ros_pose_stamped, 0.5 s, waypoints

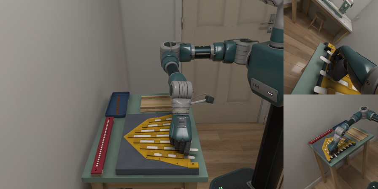R 504 87 881, -1 0 -100, 46 89 0, 2, tips 18 34 107, 19 56 108, 7 45 62, -10 42 56, -22 42 51. Base. Camera 813 617 1472, -25 -83 -49, -94 33 -7
pose: {position: {x: 0.5039, y: 0.0866, z: 0.8809}, orientation: {x: -0.235, y: -0.972, z: -0.001, w: 0.003}}
gripper: {position: 0.0019}
thumb: {thumb_x: 0.0181, thumb_y: 0.0338, thumb_z: 0.1066}
index: {index_x: 0.0191, index_y: 0.0564, index_z: 0.1077}
middle: {middle_x: 0.0066, middle_y: 0.0450, middle_z: 0.0624}
ring: {ring_x: -0.0104, ring_y: 0.0421, ring_z: 0.0561}
little: {little_x: -0.0219, little_y: 0.0419, little_z: 0.0507}
base: {forward: 0.0000, left: 0.0000, turn_left: 0.000}

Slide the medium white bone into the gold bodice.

pose: {position: {x: 0.5045, y: 0.0862, z: 0.8797}, orientation: {x: -0.235, y: -0.972, z: -0.001, w: 0.002}}
gripper: {position: 0.0058}
thumb: {thumb_x: 0.0182, thumb_y: 0.0306, thumb_z: 0.1065}
index: {index_x: 0.0191, index_y: 0.0594, index_z: 0.1075}
middle: {middle_x: 0.0067, middle_y: 0.0447, middle_z: 0.0626}
ring: {ring_x: -0.0104, ring_y: 0.0412, ring_z: 0.0560}
little: {little_x: -0.0213, little_y: 0.0415, little_z: 0.0509}
base: {forward: 0.0000, left: 0.0001, turn_left: 0.000}
